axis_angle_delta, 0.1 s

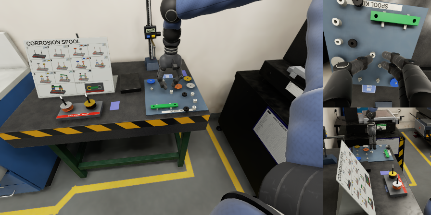R 729 -325 72, 0 1 -100, 23 97 1, 23, tips 0 -23 176, 15 22 178, -15 22 178. Base. Camera 132 -37 530, 67 -27 -69, -38 -93 0

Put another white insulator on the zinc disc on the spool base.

position: -0.1 -1.8 -1.4; rotation: -0.99 -0.12 -0.09 0.4; gripper: 2.3; thumb: 0.0 0.0 0.0; index: 0.0 0.0 0.0; middle: 0.0 0.0 0.0
base: 0.0 0.0 0.0
